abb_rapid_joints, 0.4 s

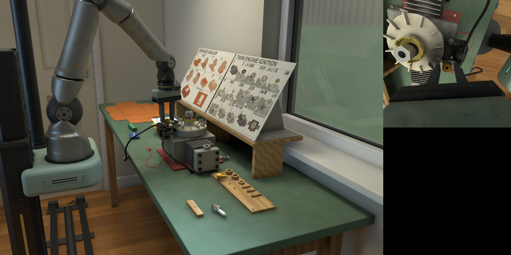R joints 4 13 20 124 -6 44 -86, 424 98 167, 0 0 -100, -96 -28 0, 34. Torso joints 488. Base. Camera 42 -1212 539, 33 90 -29, 94 -35 0
MoveAbsJ [3.7,12.8,19.9,123.5,-6.0,44.3,-86.1], vmax, fine, tool0;
g_MoveTo 33.6;
Set_torso [487.7];
Set_base [0.0,0.0,0.0];

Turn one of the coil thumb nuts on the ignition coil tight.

MoveAbsJ [11.8,13.7,28.9,123.4,-9.1,44.8,-137.7], vmax, fine, tool0;
Set_base [0.0,0.1,0.0];
